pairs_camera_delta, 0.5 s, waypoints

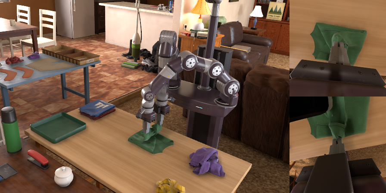R 90 155 1660, -5 91 40, -75 -30 59, 3. L 8 192 1566, -4 92 40, -74 -29 60, 3. Base. Camera 1711, 5 -91 -40

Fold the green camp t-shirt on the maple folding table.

R: position x=+5 y=+5 z=-3 rotation rx=+0.1 ry=+0.0 rz=+0.1 grip=-2 | L: position x=+5 y=+5 z=-3 rotation rx=+0.8 ry=-0.3 rz=+0.8 grip=-3
